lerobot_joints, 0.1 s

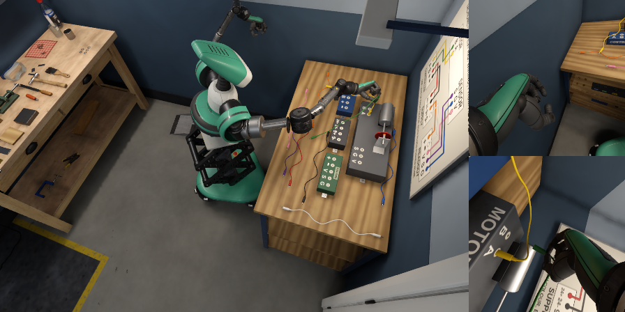R joints 117 29 -118 66 30 -52 15, 801 -294 170, 48 -82 -31, 86 50 0, 0, tips 18 45 106, 18 61 107, 7 45 63, -10 43 56, -22 42 51. L joints 24 65 35 116 85 -103 29, 423 392 218, 0 -34 -94, -100 -8 3, 9, tips 17 -30 106, 18 -64 108, 6 -43 74, -10 -40 66, -22 -39 60. Torso joints 182. Base. Camera -97 -999 1347, 7 50 -86, 94 -33 -11
{"right_j1.pos": 117.3, "right_j2.pos": 28.5, "right_j3.pos": -117.7, "right_j4.pos": 66.1, "right_j5.pos": 29.6, "right_j6.pos": -51.9, "right_j7.pos": 15.5, "right_grip.pos": 0, "right_thumb_x.pos": 17.8, "right_thumb_y.pos": 44.6, "right_thumb_z.pos": 105.6, "right_index_x.pos": 18.0, "right_index_y.pos": 60.8, "right_index_z.pos": 107.3, "right_middle_x.pos": 6.6, "right_middle_y.pos": 45.3, "right_middle_z.pos": 62.7, "right_ring_x.pos": -9.9, "right_ring_y.pos": 42.9, "right_ring_z.pos": 55.8, "right_little_x.pos": -21.8, "right_little_y.pos": 41.9, "right_little_z.pos": 51.1, "left_j1.pos": 23.5, "left_j2.pos": 64.6, "left_j3.pos": 35.4, "left_j4.pos": 115.8, "left_j5.pos": 84.9, "left_j6.pos": -102.7, "left_j7.pos": 29.4, "left_grip.pos": 9, "left_thumb_x.pos": 17.2, "left_thumb_y.pos": -29.8, "left_thumb_z.pos": 106.1, "left_index_x.pos": 17.9, "left_index_y.pos": -64.3, "left_index_z.pos": 107.6, "left_middle_x.pos": 6.3, "left_middle_y.pos": -43.3, "left_middle_z.pos": 74.3, "left_ring_x.pos": -9.8, "left_ring_y.pos": -40.1, "left_ring_z.pos": 66.1, "left_little_x.pos": -21.7, "left_little_y.pos": -39.0, "left_little_z.pos": 59.7, "t1.pos": 182.1, "forward.pos": 0.0, "left.pos": 0.0, "turn_left.pos": 0.0}

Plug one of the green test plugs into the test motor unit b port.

{"right_j1.pos": 117.1, "right_j2.pos": 28.7, "right_j3.pos": -117.7, "right_j4.pos": 66.3, "right_j5.pos": 29.3, "right_j6.pos": -52.0, "right_j7.pos": 15.8, "right_grip.pos": 0, "right_thumb_x.pos": 19.0, "right_thumb_y.pos": 53.4, "right_thumb_z.pos": 100.0, "right_index_x.pos": 19.7, "right_index_y.pos": 52.0, "right_index_z.pos": 102.9, "right_middle_x.pos": 6.6, "right_middle_y.pos": 45.4, "right_middle_z.pos": 62.7, "right_ring_x.pos": -10.1, "right_ring_y.pos": 43.2, "right_ring_z.pos": 55.7, "right_little_x.pos": -21.4, "right_little_y.pos": 41.9, "right_little_z.pos": 51.0, "left_j1.pos": 23.5, "left_j2.pos": 64.6, "left_j3.pos": 35.4, "left_j4.pos": 115.8, "left_j5.pos": 84.9, "left_j6.pos": -102.7, "left_j7.pos": 29.4, "left_grip.pos": 10, "left_thumb_x.pos": 17.3, "left_thumb_y.pos": -30.2, "left_thumb_z.pos": 106.3, "left_index_x.pos": 17.9, "left_index_y.pos": -64.4, "left_index_z.pos": 107.7, "left_middle_x.pos": 6.2, "left_middle_y.pos": -43.4, "left_middle_z.pos": 74.9, "left_ring_x.pos": -9.9, "left_ring_y.pos": -40.1, "left_ring_z.pos": 65.7, "left_little_x.pos": -20.9, "left_little_y.pos": -39.0, "left_little_z.pos": 59.7, "t1.pos": 182.1, "forward.pos": 0.0, "left.pos": -0.1, "turn_left.pos": 0.0}
